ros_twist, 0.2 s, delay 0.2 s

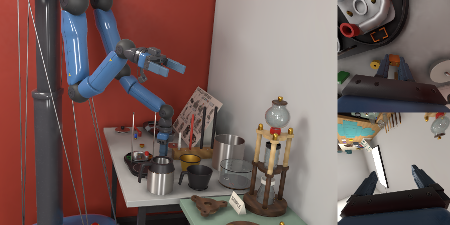R 509 -464 545, 85 -49 -21, 50 87 0, 94. L 456 46 25, 0 0 -100, 23 97 0, 27. Base. Camera 594 -1808 781, -7 96 -28, 99 9 7

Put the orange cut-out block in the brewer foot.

right_twist: {linear: {x: 0.000, y: 0.000, z: 0.000}, angular: {x: 0.00, y: 0.00, z: 0.00}}
right_gripper: {position: 0.094}
left_twist: {linear: {x: -0.028, y: -0.010, z: 0.068}, angular: {x: 0.00, y: 0.00, z: 0.38}}
left_gripper: {position: 0.000}
cmd_vel: {linear: {x: 0.000, y: 0.000}, angular: {z: 0.00}}
